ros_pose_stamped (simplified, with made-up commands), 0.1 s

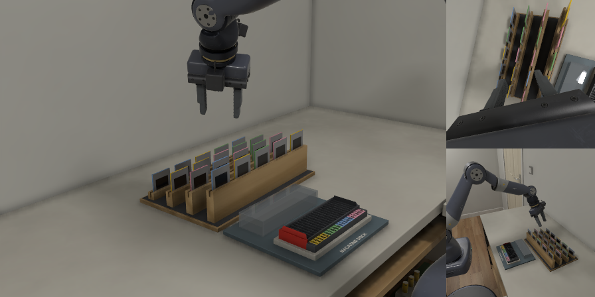R 667 46 200, 33 -25 -91, -75 -66 -10, 57. Base. Camera -107 641 458, 75 -58 -33, -62 -78 -3
pose: {position: {x: 0.6669, y: 0.0464, z: 0.2000}, orientation: {x: 0.886, y: -0.413, z: 0.207, w: 0.042}}
gripper: {position: 0.0568}
base: {forward: 0.0000, left: 0.0000, turn_left: 0.000}

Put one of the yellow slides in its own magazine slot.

pose: {position: {x: 0.6577, y: 0.0463, z: 0.1944}, orientation: {x: 0.921, y: -0.343, z: 0.181, w: 0.038}}
